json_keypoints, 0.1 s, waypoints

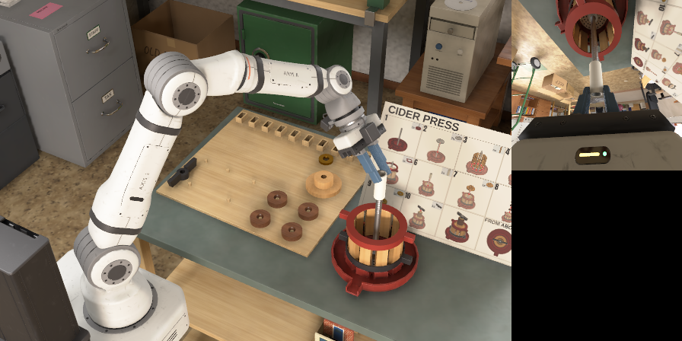R 509 -411 282, -14 -62 -77, 98 -21 -1, 24. Base. Camera -603 -826 1303, 63 42 -65, 52 -85 -5
{"arm": {"points": [526.1, -336.1, 374.4, 487.7, -406.2, 282.3, 530.5, -415.6, 282.1]}, "base": [0.0, 0.0, 0.000]}

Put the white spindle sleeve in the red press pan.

{"arm": {"points": [525.0, -335.1, 299.4, 499.6, -409.0, 207.8, 519.2, -413.1, 207.9]}, "base": [0.0, -0.1, 0.000]}
